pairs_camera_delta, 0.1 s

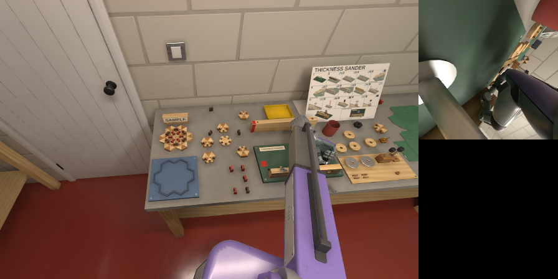R 551 117 897, 15 92 -36, 91 1 42, 1, tips 17 32 104, 18 62 104, 7 33 76, -8 29 69, -17 30 61. Base. Camera 831, 0 -60 -80

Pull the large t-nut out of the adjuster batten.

position x=+0 y=-1 z=+0 rotation rx=-0.8 ry=+0.3 rz=+0.4 grip=-1 thumb thumb_x=-1 thumb_y=+1 thumb_z=-1 index index_x=+0 index_y=-3 index_z=-1 middle middle_x=+0 middle_y=+0 middle_z=+0 ring ring_x=+0 ring_y=+0 ring_z=-2 little little_x=+1 little_y=+0 little_z=+2 | base forward=+0 left=+0 turn_left=+0.0
